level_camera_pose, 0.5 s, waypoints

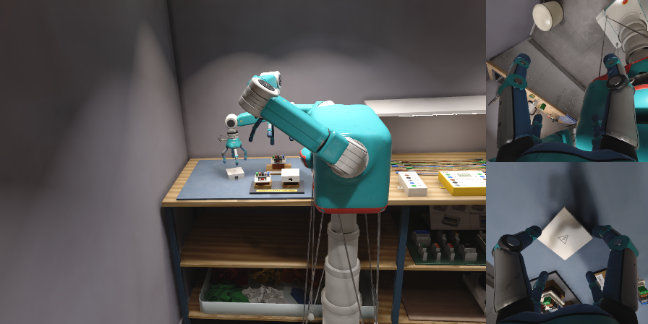R -97 753 1936, 0 100 -1, 98 0 19, 98, tips 0 -56 123, 55 0 123, 0 55 123, -55 0 123. L 70 438 1311, -6 87 -49, 11 50 86, 126, tips 0 73 123, 73 0 123, 0 -73 123, -73 0 123. Base. Camera 864, -3 37 93, 100 7 0
R476688734500600499598500519098t500500500i500500500m500500500r500500500 L517610578494587451511550586126t500500500i500500500m500500500r500500500 B500500500

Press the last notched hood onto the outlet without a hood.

R474701733500600499598500519098 B501500500
